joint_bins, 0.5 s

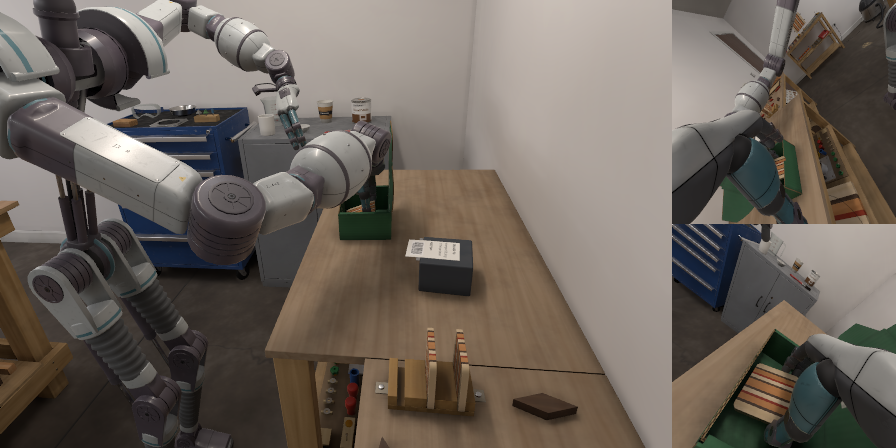R joints 72 9 -74 80 76 -61 -32, 632 255 57, 5 0 -100, -6 100 0, 86, tips 21 4 153, 30 110 155, 6 111 155. L joints 46 109 -57 129 141 -33 -92, 412 396 214, 30 -9 -95, -21 96 -16, 119, tips 21 14 152, 30 -130 153, 6 -130 154. Torso joints 552. Base. Camera 730 -835 559, -16 88 -45, 99 15 -6

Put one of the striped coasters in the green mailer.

127 128 127 127 128 129 127 152 128 128 128 127 127 127 128 128 128 128 128 128 128 128 128 128 255 128 128 128 128 128 128 128 128 128 128 128 128 128
